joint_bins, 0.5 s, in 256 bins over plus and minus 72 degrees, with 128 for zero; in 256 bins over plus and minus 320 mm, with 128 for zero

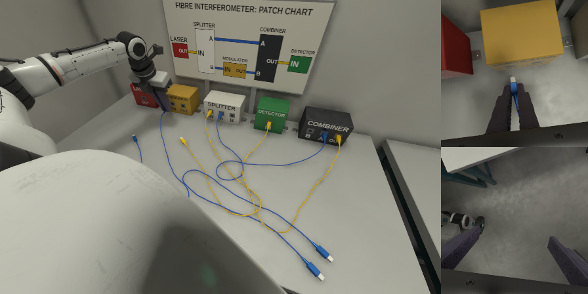R joints 30 122 -23 100 119 -96 -3, 283 -543 233, 0 0 -100, 0 -100 0, 128. L joints 114 95 -113 86 82 -74 18, 411 653 57, 28 14 -95, 44 -90 0, 11. Torso joints 363. Base. Head 45 45. Camera 127 57 454, 50 50 -71, 71 -71 0

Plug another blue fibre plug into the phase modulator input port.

128 128 128 128 128 128 128 255 127 123 127 121 131 130 126 1 128 128 128 128 128 128
